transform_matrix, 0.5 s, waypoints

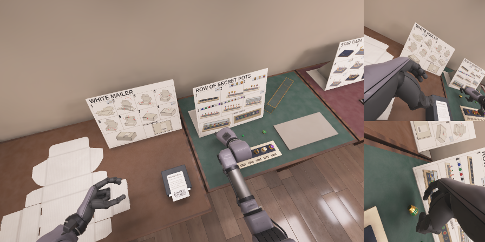R 501 -353 48, 20 -45 -87, 91 41 0, 18, tips 15 23 108, 23 69 109, 5 44 74, -11 40 66, -27 38 60. L 369 170 237, 8 -90 -43, -95 -20 23, 48, tips 15 -16 124, 23 -78 126, 5 -78 125, -11 -40 66, -27 -37 59. Base. Head -17 60. Camera 224 -20 877, 47 -15 -87, -30 -96 0
right matrix: -0.351 0.914 0.204 0.501 0.793 0.406 -0.455 -0.353 -0.498 0.002 -0.867 0.048; gripper: 0.018; thumb: 0.015 0.023 0.108; index: 0.023 0.069 0.109; middle: 0.005 0.044 0.074; ring: -0.011 0.040 0.066; little: -0.027 0.038 0.060
left matrix: 0.293 -0.953 0.083 0.369 -0.391 -0.199 -0.899 0.170 0.872 0.231 -0.431 0.237; gripper: 0.048; thumb: 0.015 -0.016 0.124; index: 0.023 -0.078 0.126; middle: 0.005 -0.078 0.125; ring: -0.011 -0.040 0.066; little: -0.027 -0.037 0.059
base: 0.000 0.000 0.000
head: -0.300 1.050

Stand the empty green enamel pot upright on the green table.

right matrix: -0.459 0.879 -0.124 0.499 0.887 0.461 -0.021 -0.368 0.039 -0.119 -0.992 0.048; gripper: 0.019; middle: 0.005 0.044 0.073; little: -0.027 0.038 0.059
left matrix: 0.293 -0.952 0.083 0.369 -0.391 -0.199 -0.899 0.170 0.872 0.231 -0.431 0.237; thumb: 0.015 -0.015 0.124; index: 0.023 -0.079 0.125; middle: 0.005 -0.079 0.125
